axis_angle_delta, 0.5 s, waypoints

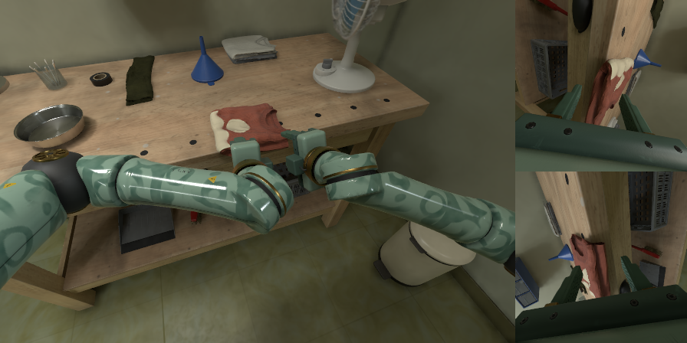R 559 -74 907, 80 31 -51, -46 -20 -86, 65. L 527 36 915, 85 18 -49, 48 11 87, 64. Base. Head 0 50. Camera 182 0 1278, 64 0 -77, 0 -100 0

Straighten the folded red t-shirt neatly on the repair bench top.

right position: 2.3 0.9 -1.2; rotation: 0.39 -0.92 0.08 14.2; gripper: 6.6
left position: 2.6 0.6 -1.9; rotation: 0.25 -0.96 -0.10 14.3; gripper: 7.0
base: 0.0 0.0 0.0
